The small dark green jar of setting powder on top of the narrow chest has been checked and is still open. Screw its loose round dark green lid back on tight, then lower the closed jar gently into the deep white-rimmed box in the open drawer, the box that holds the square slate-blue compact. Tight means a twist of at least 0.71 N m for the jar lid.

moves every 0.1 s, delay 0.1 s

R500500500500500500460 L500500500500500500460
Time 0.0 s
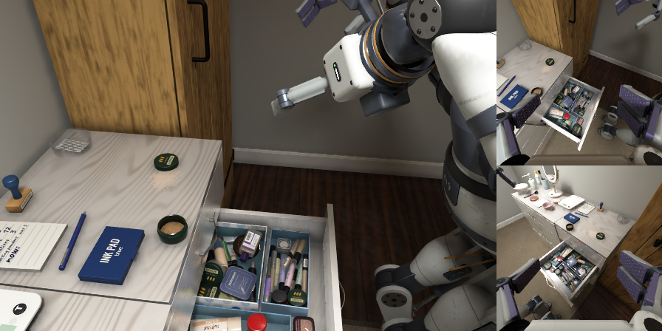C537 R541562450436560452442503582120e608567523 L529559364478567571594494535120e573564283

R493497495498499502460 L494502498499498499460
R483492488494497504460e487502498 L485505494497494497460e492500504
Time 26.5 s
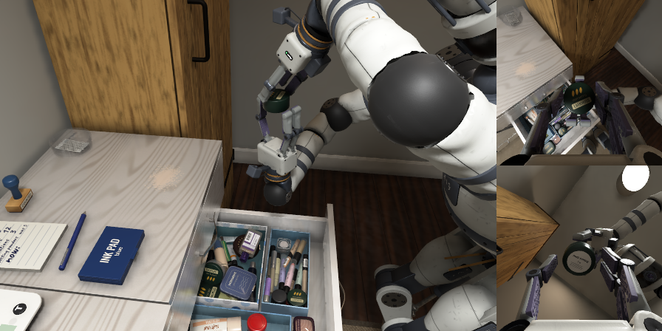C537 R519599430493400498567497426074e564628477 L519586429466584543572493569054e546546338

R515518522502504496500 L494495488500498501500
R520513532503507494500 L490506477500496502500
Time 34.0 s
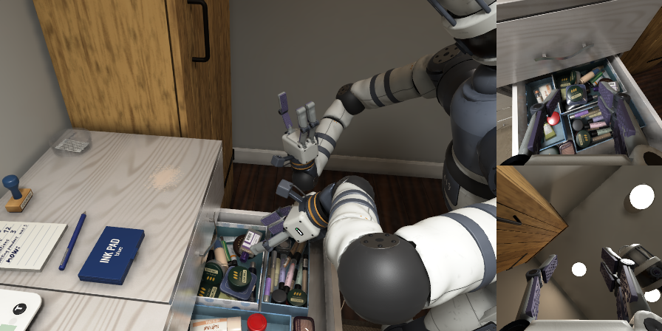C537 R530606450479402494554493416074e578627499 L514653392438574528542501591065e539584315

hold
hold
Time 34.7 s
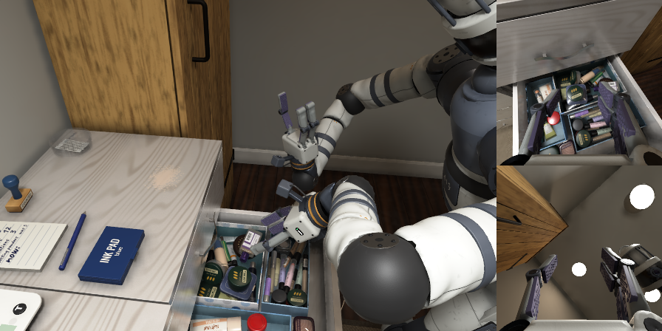C537 R530606450479402494554493416074e578627499 L514653392438574528542501591065e539584315

done
